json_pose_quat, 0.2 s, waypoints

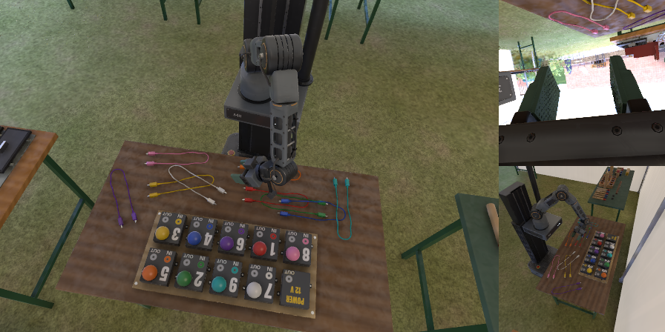R 427 38 160, -17 -76 -62, 97 -23 1, 56. Base. Camera 952 184 1058, -52 -11 -84, -27 96 3
{"arm": {"position": [0.427, 0.038, 0.160], "rotation": [0.274, 0.707, 0.557, -0.338], "gripper": 0.056}, "base": [0.000, 0.000, 0.000]}

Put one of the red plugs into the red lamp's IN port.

{"arm": {"position": [0.433, 0.074, 0.127], "rotation": [0.334, 0.630, 0.615, -0.337]}}
